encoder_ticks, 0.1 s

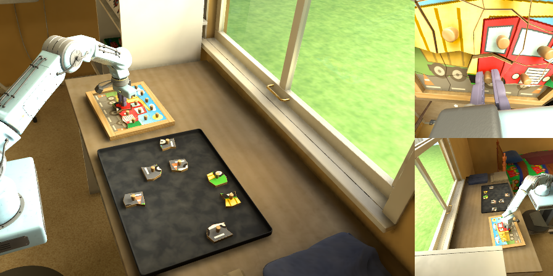R joints -42 62 1 61 -20 67 1, 549 455 804, 0 0 -100, 40 -91 0, 13. Torso joints 469. Base. Camera 254 -912 1689, 37 70 -61, 91 -41 7
1567,2749,2063,2743,1825,2815,2062,13,469,0,0,2048

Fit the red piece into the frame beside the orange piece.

1570,2754,2063,2741,1826,2811,2061,9,469,0,0,2048
